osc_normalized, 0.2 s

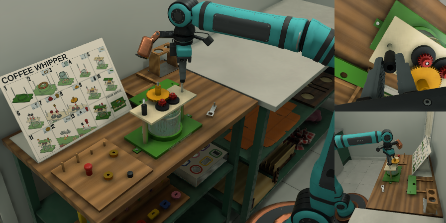R 542 241 207, 0 0 -100, -83 56 0, 17. Base. Camera -349 951 847, 66 -48 -58, -58 -81 0

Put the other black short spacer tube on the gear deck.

[-0.001, 0.003, -0.116, 0.000, 0.000, 0.000, 0.84, 0.000, 0.000, 0.000]
